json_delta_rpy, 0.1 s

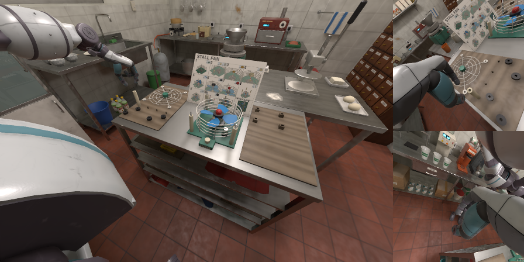R 620 -439 284, 0 0 -100, -100 9 0, 36, tips 21 30 153, 30 86 155, 6 86 155. L 472 858 161, 0 1 -100, -99 17 0, 18, tips 21 -31 153, 23 -85 155, 9 -55 93. Base. Head 45 45. Camera 215 58 497, 50 50 -70, 71 -71 0

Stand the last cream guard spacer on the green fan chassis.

{"left": {"position": {"x": -0.6, "y": -4.6, "z": -9.4}}}
